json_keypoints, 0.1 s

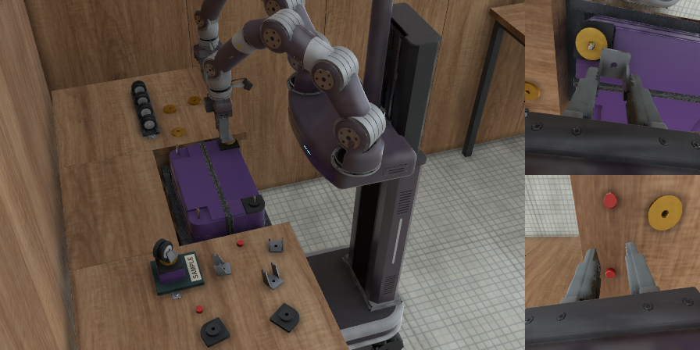R 293 -527 68, 0 1 -100, 98 19 0, 34. L 338 -162 111, 0 0 -100, 1 100 0, 37. Base. Camera 643 1355 1273, -20 -72 -66, -96 28 -1
{"right": {"points": [292.9, -527.9, 187.8, 266.5, -532.1, 67.8, 319.1, -522.0, 67.9]}, "left": {"points": [338.9, -162.6, 230.6, 338.7, -133.4, 110.7, 338.3, -190.6, 110.5]}, "base": [0.0, 0.0, 0.000]}

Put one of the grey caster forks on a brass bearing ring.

{"right": {"points": [289.6, -570.4, 180.4, 263.1, -573.5, 60.3, 316.6, -569.9, 60.4]}, "left": {"points": [338.3, -167.0, 230.5, 337.4, -143.5, 110.5, 337.9, -190.7, 110.5]}}
